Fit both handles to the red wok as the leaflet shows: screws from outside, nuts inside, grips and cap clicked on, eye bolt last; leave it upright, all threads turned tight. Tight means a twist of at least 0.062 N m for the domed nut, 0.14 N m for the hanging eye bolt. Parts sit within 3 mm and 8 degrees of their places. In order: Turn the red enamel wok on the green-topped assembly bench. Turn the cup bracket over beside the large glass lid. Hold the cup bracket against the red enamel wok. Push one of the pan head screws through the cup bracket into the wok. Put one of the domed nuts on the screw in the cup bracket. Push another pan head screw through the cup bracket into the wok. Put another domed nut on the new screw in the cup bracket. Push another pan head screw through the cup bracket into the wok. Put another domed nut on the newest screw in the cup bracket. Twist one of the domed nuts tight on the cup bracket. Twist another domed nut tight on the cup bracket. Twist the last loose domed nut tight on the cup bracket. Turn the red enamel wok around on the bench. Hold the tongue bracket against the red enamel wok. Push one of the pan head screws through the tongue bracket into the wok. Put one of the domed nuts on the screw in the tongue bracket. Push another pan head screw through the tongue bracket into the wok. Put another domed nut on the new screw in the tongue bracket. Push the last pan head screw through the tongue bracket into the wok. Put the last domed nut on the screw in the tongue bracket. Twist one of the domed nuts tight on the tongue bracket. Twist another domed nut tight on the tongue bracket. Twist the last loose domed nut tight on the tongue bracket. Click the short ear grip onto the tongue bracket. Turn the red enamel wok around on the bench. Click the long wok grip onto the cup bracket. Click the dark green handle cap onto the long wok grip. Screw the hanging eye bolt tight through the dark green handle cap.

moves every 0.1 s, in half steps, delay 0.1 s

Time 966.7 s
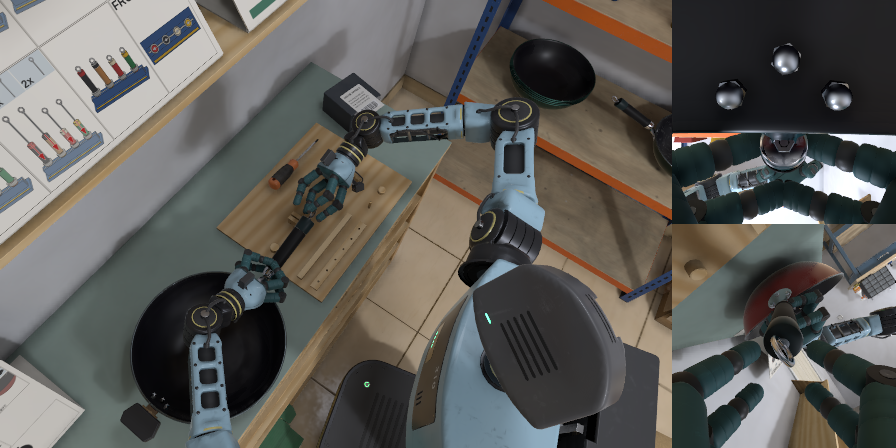C561 R505727384443531424556447436033t519476631i519524631m481524631r481476631e606683409 L487742356556537574420500560019t519518608i519482608m481496607r481504606e480699245

R520496482585454611500
R521502484585454611500
R521504486585454611500
R521510488585454613500
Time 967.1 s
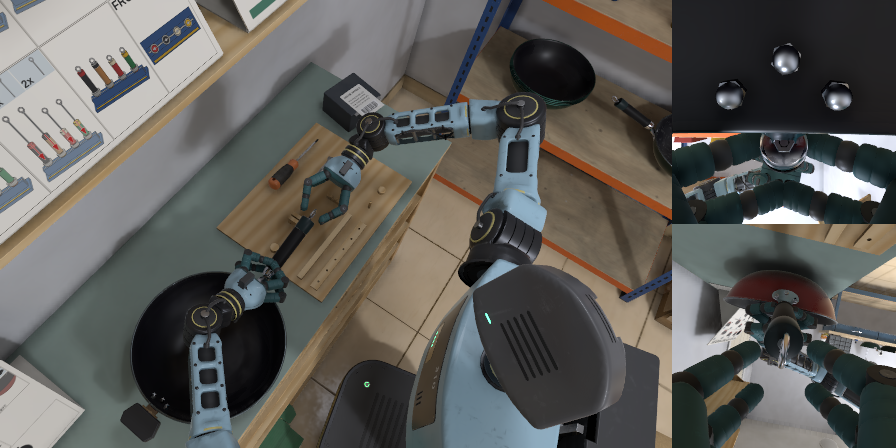C561 R508727381443531424582530451033t519476631i519524631m481524631r481476631e608679409 L487742356556537574420500560019t519518608i519482608m481496607r481504606e480699245

R519512489585454613500
R517516493585454613500
R512518497585454611500
R510520499585454611500
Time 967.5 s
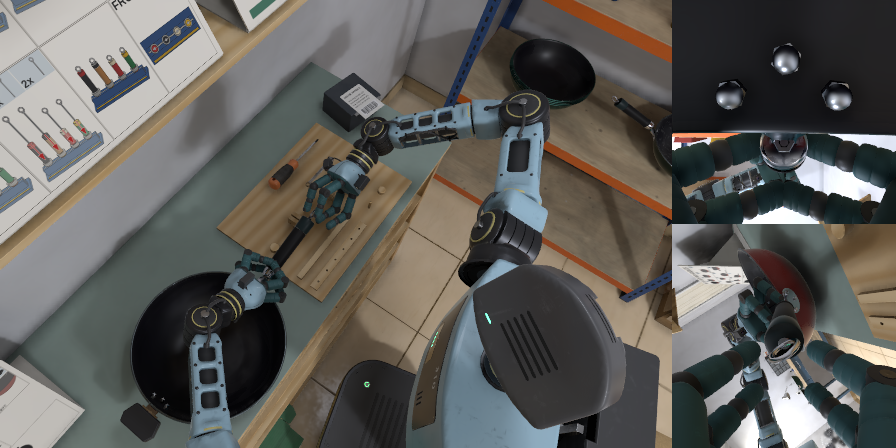C561 R510729380443530424556582491033t519476631i519524631m481524631r481476631e609677408 L487742356556537574420500560019t519518608i519482608m481496607r481504606e480699245

R506520502585454611500
R502520504585456611500
R497520508585456611500
R495518510585454611500
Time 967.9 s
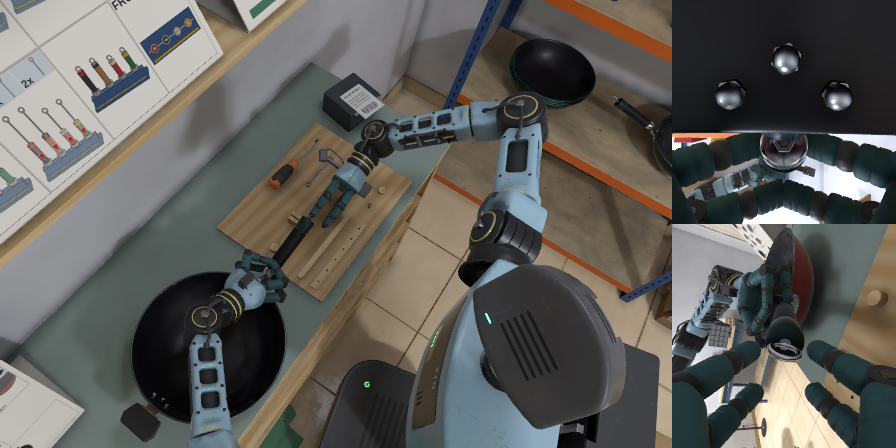C561 R511732381443531424495591540033t519476631i519524631m481524631r481476631e609679408 L487742356556537574420500560019t519518608i519482608m481496607r481504606e480699245

R493512509573462594500
R496506504547476562500
hold
hold
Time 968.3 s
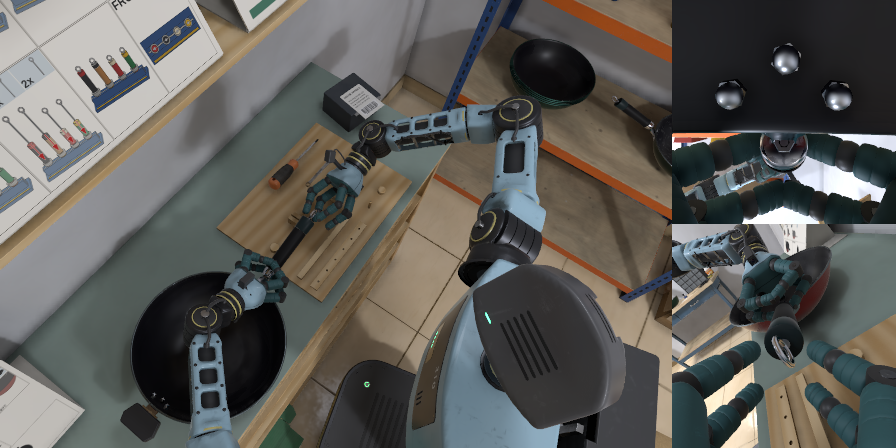C561 R510735383443531424443552564033t519476631i519524631m481524631r481476631e608682409 L487742356556537574420500560019t519518608i519482608m481496607r481504606e480699245

hold
hold
Rt500504500i500494500m500495500r500504500
hold
Rt500504500i500494500m500495500r500504500
